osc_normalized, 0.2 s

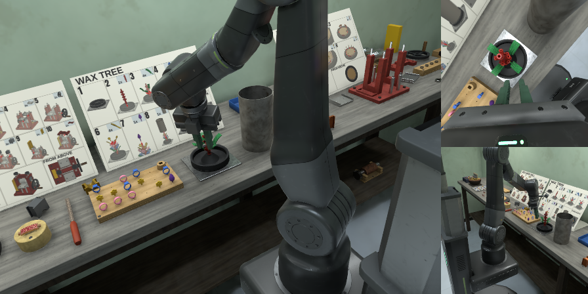R 432 59 106, 15 -16 -98, -72 -69 0, 19. Base. Camera -280 337 584, 76 -35 -54, -47 -88 -10

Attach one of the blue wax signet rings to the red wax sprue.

[0.056, 0.186, -0.025, -0.100, -0.134, 0.364, 0.66, 0.000, 0.000, 0.000]
